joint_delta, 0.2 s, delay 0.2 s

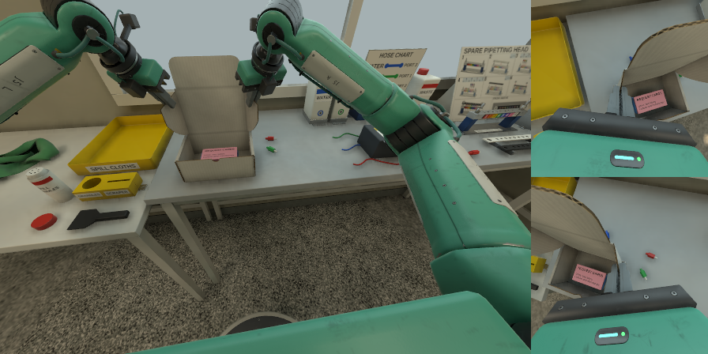R joints 93 24 -61 96 -108 95 41, 654 -43 192, 49 25 -83, 43 -90 -2, 3. L joints 100 44 -71 100 -95 86 32, 659 183 199, 50 -24 -83, -42 -91 1, 3. Torso joints 477. Base. Head -8 44. Camera 136 -11 391, 71 -10 -70, -14 -99 0

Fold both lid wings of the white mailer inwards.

R574448402486486571792501 L537443453520430601800501 T501 B500500500
